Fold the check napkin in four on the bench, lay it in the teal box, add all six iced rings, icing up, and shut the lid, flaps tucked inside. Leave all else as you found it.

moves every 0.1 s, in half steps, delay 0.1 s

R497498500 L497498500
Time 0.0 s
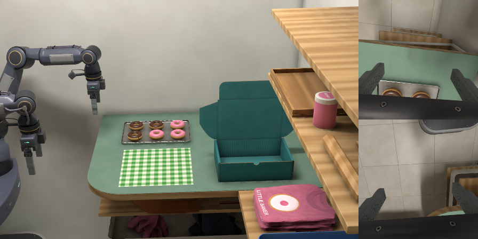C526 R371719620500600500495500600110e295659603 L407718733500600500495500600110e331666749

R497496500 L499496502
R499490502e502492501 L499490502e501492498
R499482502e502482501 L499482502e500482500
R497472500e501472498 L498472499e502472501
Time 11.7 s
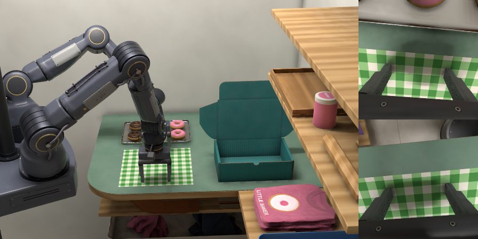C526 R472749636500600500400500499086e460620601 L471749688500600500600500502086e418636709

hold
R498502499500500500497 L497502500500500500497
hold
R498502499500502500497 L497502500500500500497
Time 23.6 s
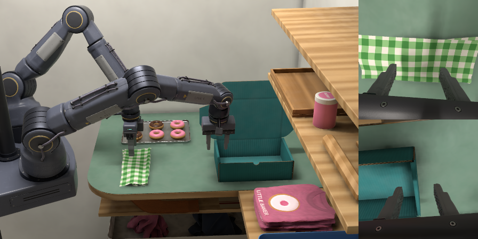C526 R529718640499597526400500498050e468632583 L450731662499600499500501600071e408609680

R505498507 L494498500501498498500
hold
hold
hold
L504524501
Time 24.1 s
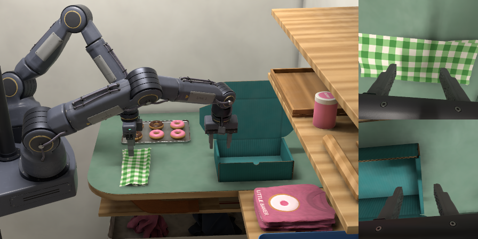C526 R530718642499597526400500498050e469635585 L449731662500600500498500600071e407608679

L510548501
R499498502 L513564503500498500500
L514562502
L507548501
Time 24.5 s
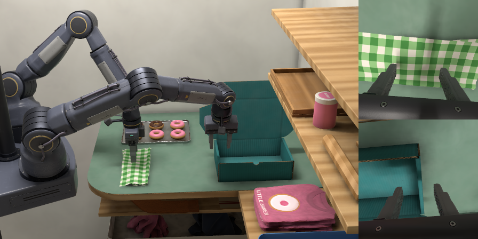C526 R531718642499597526400500498050e469635585 L452739662500600500498500600071e413614677

L502530501
L499522502
L499518502
L497510500
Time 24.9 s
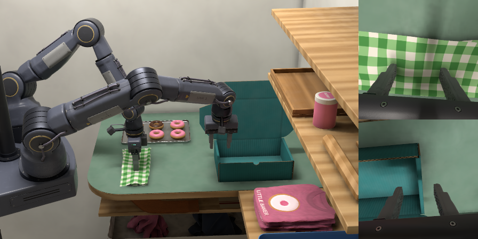C526 R530718642499597526400500498050e469635585 L453747662500600500497500600071e417620676

hold
hold
L497500500500500500497
hold
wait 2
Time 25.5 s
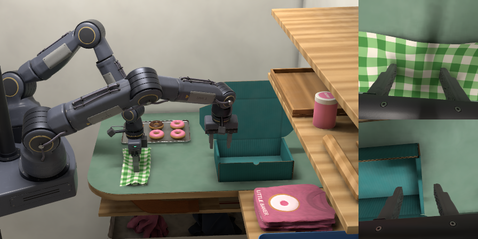C526 R531718642499597526400500498050e469635585 L453749662500600500497500600071e418621676

L497500500500500500497
hold
L497500500500500500497
hold
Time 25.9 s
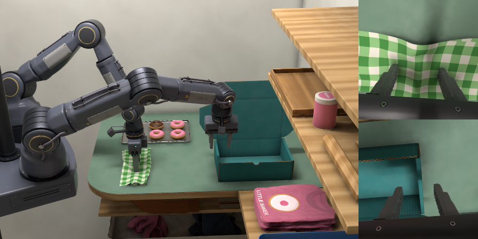C526 R531718642499597526400500498050e469635585 L453749662500600500497500600065e418621676

L499500502500500500497
hold
L497500500500500500497
hold
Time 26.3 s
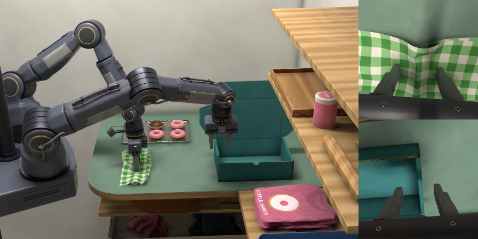C526 R531718642499597526400500498050e469635585 L453749662500600500497500600059e418621676

L497500500500500500497
hold
L497500500500500500497
hold
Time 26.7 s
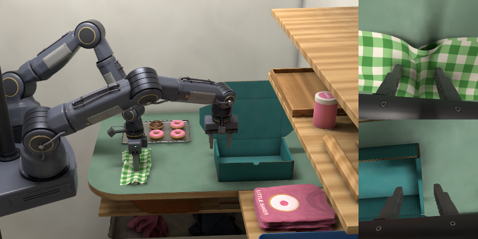C526 R531718642499597526400500498050e469635585 L453749662500600500497500600054e418621676

L497500500500500500497
hold
L496500502500500500497
hold
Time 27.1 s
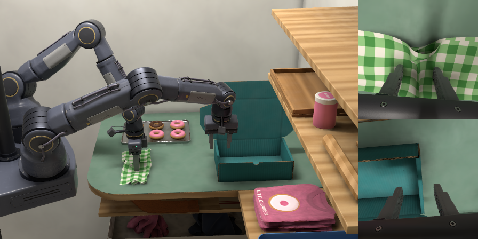C526 R531718642499597526400500498050e469635585 L453749662500600500497500600048e418621676

L497500500500500500497
hold
L497500500500500500497
hold
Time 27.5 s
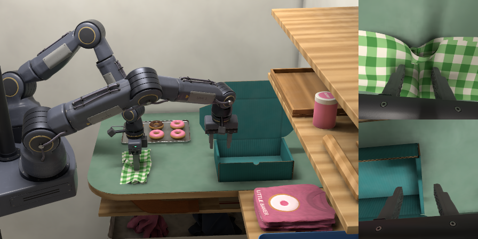C526 R531718642499597526400500498050e469635585 L453748662500600500497500600043e418621676

L497500500500500500497
hold
L497500500500500500497
hold
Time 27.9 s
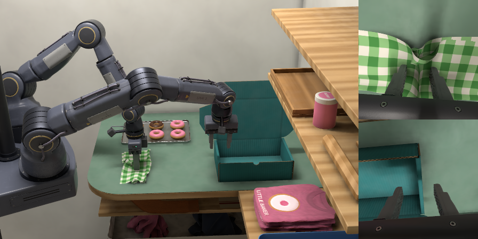C526 R531718642499597526400500498050e469635585 L453749662500600500497500600037e418621676

L496500502500500500497
hold
L496500502500500500497
hold
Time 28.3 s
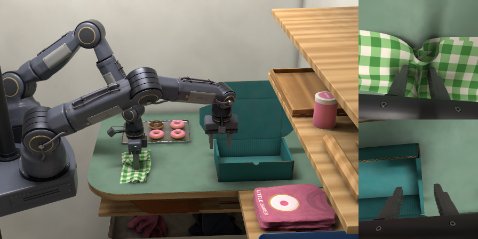C526 R531718642499597526400500498050e469635585 L453749662500600500497500600032e418621676

L497500500500500500497
hold
L497500500500500500497
hold
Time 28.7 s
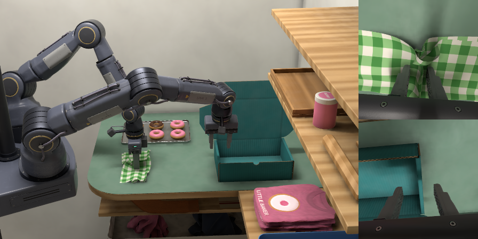C526 R531718642499597526400500498050e469635585 L453748662500600500497500600026e418621676

L497500500500502500497
hold
L497500500500500500497
hold
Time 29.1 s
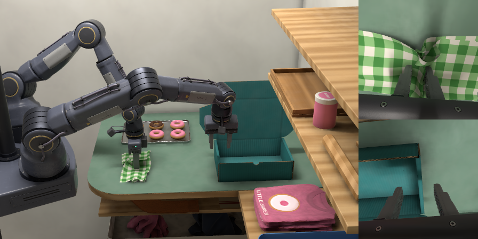C526 R531718642499597526400500498050e469635585 L453749662500600500498500600021e418621676

L497500500500500500497
hold
L497500500500500500497
hold
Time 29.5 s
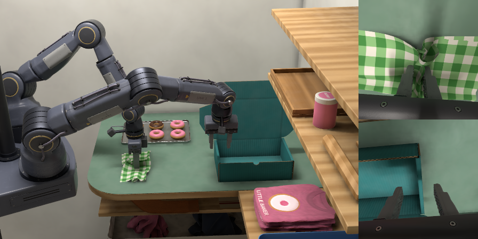C526 R531718642499597526400500498050e469635585 L453748662500600500498500600015e418621676

L497500500500500500497
hold
L497500503500500500497
hold
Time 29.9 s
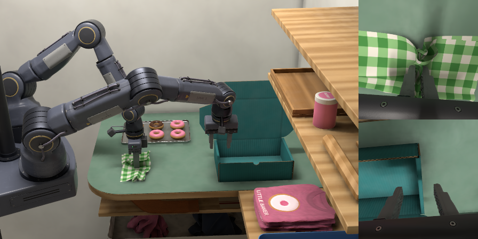C526 R531718642499597526400500498050e469635585 L453748662500600500497500600009e418621676

L497500500500500500497
hold
hold
L497500500500500500507
hold
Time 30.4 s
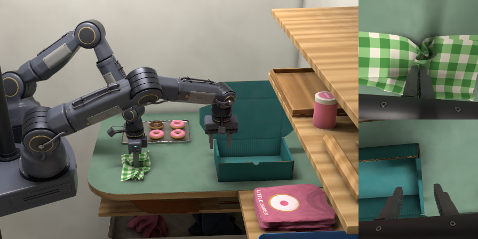C526 R531718642499597526400500498050e469635585 L453748662500600500497500600002e418621676

hold
hold
hold
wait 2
L497478497500500500490
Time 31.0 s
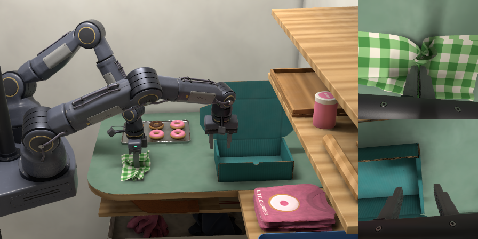C526 R531718642499597526400500498050e469635585 L453748662500600500497500600003e418621676

L498452493
L498432490
L496426489
L492424488
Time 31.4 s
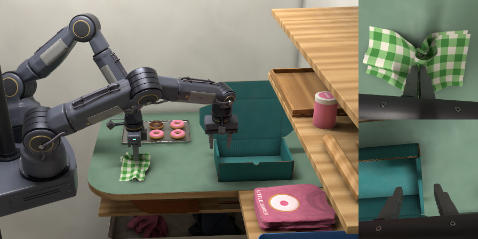C526 R531718642499597526400500498050e469635585 L453739661500600500497500600002e414615676

L486426483
L464436472493500499500
L440446460487500500500
L419462453483500499500
